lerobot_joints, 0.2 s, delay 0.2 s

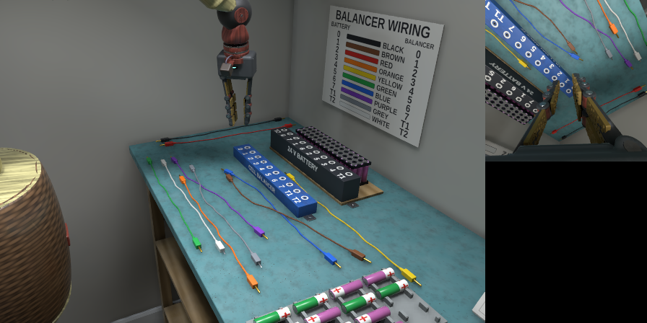R joints -5 24 24 82 7 44 -50, 685 79 176, 9 9 -99, -76 65 -1, 25. Torso joints 295. Base. Camera 239 -877 576, 38 80 -45, 90 -43 0
{"j1.pos": -4.7, "j2.pos": 23.6, "j3.pos": 24.2, "j4.pos": 82.5, "j5.pos": 7.3, "j6.pos": 44.1, "j7.pos": -49.9, "grip.pos": 19, "t1.pos": 294.8, "forward.pos": 0.0, "left.pos": 0.0, "turn_left.pos": 0.0}

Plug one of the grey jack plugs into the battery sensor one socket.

{"j1.pos": -7.0, "j2.pos": 17.6, "j3.pos": 28.9, "j4.pos": 90.1, "j5.pos": 14.5, "j6.pos": 41.0, "j7.pos": -82.3, "grip.pos": 19, "t1.pos": 294.8, "forward.pos": -0.1, "left.pos": 0.0, "turn_left.pos": 0.0}
